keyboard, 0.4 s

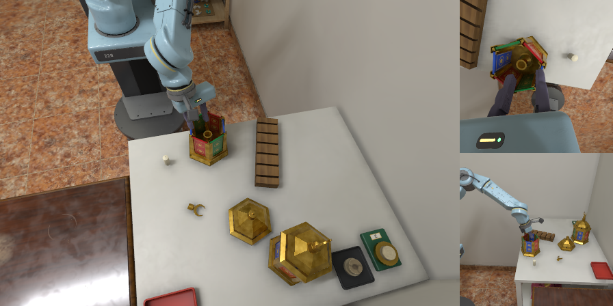R -73 551 386, 19 94 -28, -83 0 -56, 35. Camera 707, 4 88 48, 100 -5 0

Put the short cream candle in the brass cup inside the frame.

> a47 f9 s22 k12 e4 l7
